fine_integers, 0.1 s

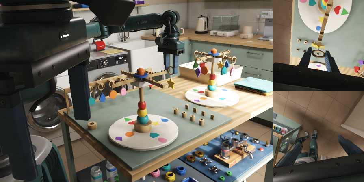R 339 -271 1237, 0 0 -100, 0 -100 0, 110. L 378 530 1092, 0 0 -100, -78 63 0, 37. Base. Camera 488 -490 1372, -23 91 -34, 97 23 -5
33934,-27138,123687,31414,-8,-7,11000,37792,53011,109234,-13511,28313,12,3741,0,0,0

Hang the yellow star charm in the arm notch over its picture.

33928,-27102,123694,31418,-8,-2,11000,37403,51397,109546,-13201,28557,-42,3148,-24,12,5
